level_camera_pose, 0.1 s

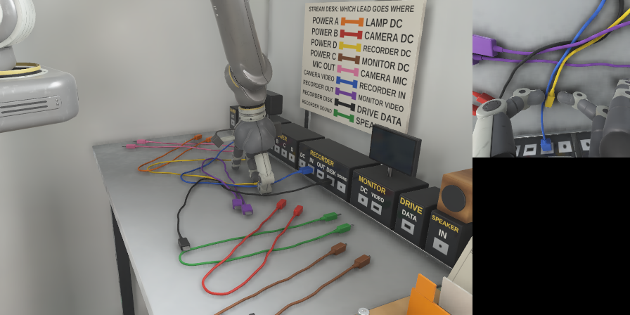R 57 403 921, 11 99 6, -24 -3 97, 21, tips 0 -23 157, 30 122 160, 0 21 160, -30 122 160. Base. Camera 1267, 0 34 94, 100 0 0
R514601480511599506476497597021t500500500i500500500m500500500r500500500 B500500500

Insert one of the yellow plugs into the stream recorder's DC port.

R514601480511599506476497597016t500505501i500504496m500496500r500503497
